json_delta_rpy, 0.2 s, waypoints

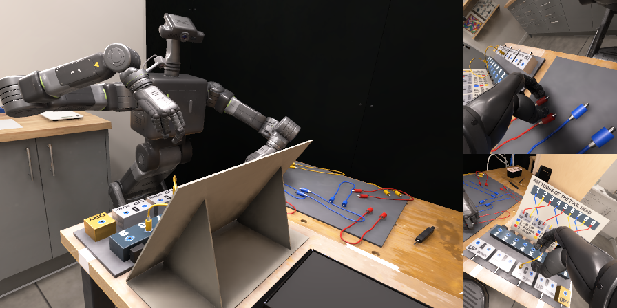R 431 -274 1089, -4 26 -97, 99 17 0, 27, tips 15 26 124, 24 68 126, 6 68 125, -10 40 66, -22 39 59. L 456 74 882, 0 1 -100, 38 92 1, 28, tips 15 -26 125, 23 -68 125, 6 -69 125, -10 -40 66, -21 -39 59. Base. Camera 1047 -684 1292, -65 69 -32, 70 70 8

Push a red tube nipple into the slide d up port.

{"right": {"position": {"x": 0.1, "y": -0.1, "z": 0.0}, "rotation": {"roll": -0.1, "pitch": 0.0, "yaw": 0.0}, "grip": 0.29, "thumb": {"thumb_x": 0.1, "thumb_y": -0.5, "thumb_z": 0.0}, "index": {"index_x": 0.0, "index_y": -0.1, "index_z": 0.0}, "middle": {"middle_x": -0.1, "middle_y": 0.3, "middle_z": -0.2}, "ring": {"ring_x": 0.0, "ring_y": 0.0, "ring_z": 0.2}, "little": {"little_x": 0.2, "little_y": 0.0, "little_z": 0.0}}, "left": {"position": {"x": 0.3, "y": -0.1, "z": 0.7}, "grip": 0.18, "thumb": {"thumb_x": 0.0, "thumb_y": -6.0, "thumb_z": 0.0}, "index": {"index_x": 0.0, "index_y": 4.0, "index_z": 0.0}, "middle": {"middle_x": 0.0, "middle_y": 5.0, "middle_z": 0.0}, "ring": {"ring_x": 0.0, "ring_y": -0.1, "ring_z": 0.0}, "little": {"little_x": 0.3, "little_y": 0.1, "little_z": -0.1}}, "base": {"forward": 0.0, "left": -0.1, "turn_left": 0.0}}
